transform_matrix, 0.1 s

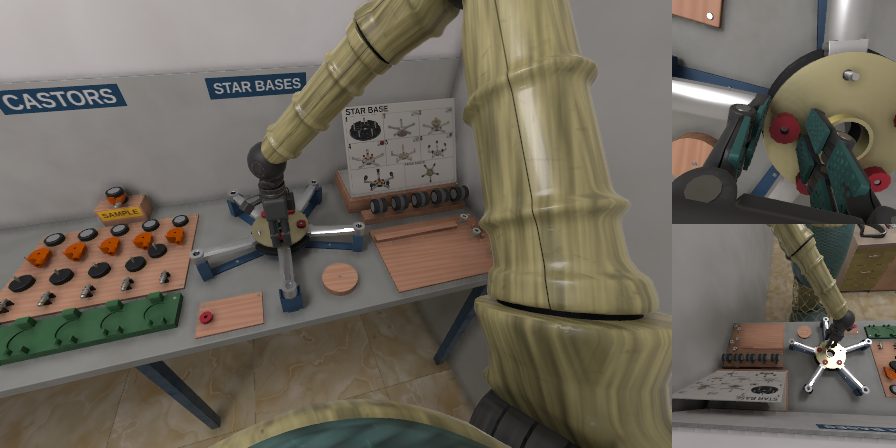R 694 -116 95, 0 0 -100, 98 -20 0, 40. Base. Head -24 42. Camera 127 -34 625, 68 -30 -66, -40 -91 0
matrix: 0.201 0.980 0.003 0.694 0.980 -0.201 -0.002 -0.116 -0.001 0.003 -1.000 0.095; gripper: 0.040
base: 0.000 0.000 0.000
head: -0.417 0.725

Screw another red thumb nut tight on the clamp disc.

matrix: 0.175 0.984 0.003 0.695 0.984 -0.175 -0.001 -0.117 -0.001 0.003 -1.000 0.097
head: -0.415 0.725
